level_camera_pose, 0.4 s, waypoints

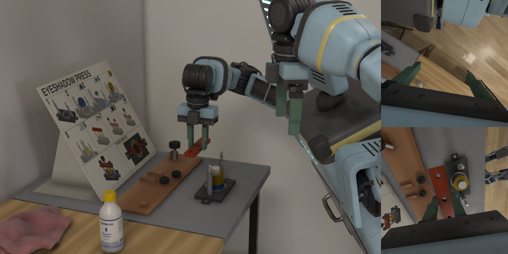R 18 552 1502, -1 100 0, 93 1 -36, 31. L 191 324 1027, 0 100 0, 4 0 -100, 110. Base. Camera 693, 0 31 95, 100 1 0
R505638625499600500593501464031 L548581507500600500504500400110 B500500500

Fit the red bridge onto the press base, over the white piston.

R508638624500600500594500465021
